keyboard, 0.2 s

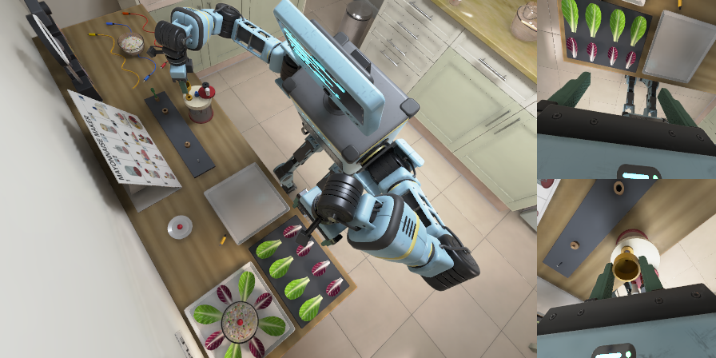R -240 780 699, 0 100 0, -8 0 100, 40. L 177 636 147, 0 100 0, -58 0 81, 110. Base. Camera 1819, 9 92 38, 99 -10 0

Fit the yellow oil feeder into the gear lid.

R> d1 f3 q1 x39
